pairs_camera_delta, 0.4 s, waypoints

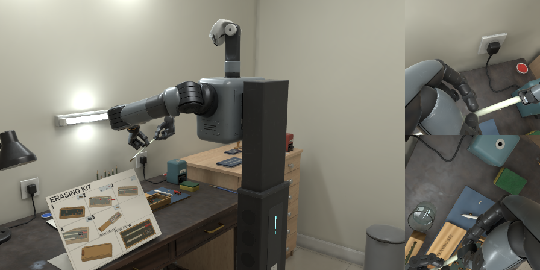R -237 12 2105, -58 57 -58, 43 82 38, 0, tips 15 36 123, 24 54 124, 6 45 63, -14 43 57. L -291 62 2060, 63 69 36, 69 -29 -67, 0, tips 17 -35 108, 24 -52 110, 6 -45 63, -14 -43 57. Base. Camera 696, 0 -98 -19

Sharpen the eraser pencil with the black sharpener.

R: position x=+0 y=+1 z=+0 rotation rx=+1.9 ry=-2.3 rz=+2.0 thumb thumb_x=+1 thumb_y=+1 thumb_z=+0 index index_x=+0 index_y=-1 index_z=+0 middle middle_x=+0 middle_y=+0 middle_z=+0 ring ring_x=+0 ring_y=+0 ring_z=+0 | L: position x=+1 y=-1 z=+1 rotation rx=+0.1 ry=+0.1 rz=+0.0 grip=+1 thumb thumb_x=+3 thumb_y=-11 thumb_z=-5 index index_x=-1 index_y=+12 index_z=-9 middle middle_x=+0 middle_y=+0 middle_z=+0 ring ring_x=+0 ring_y=+0 ring_z=+0 | base forward=+0 left=+0 turn_left=+0.0
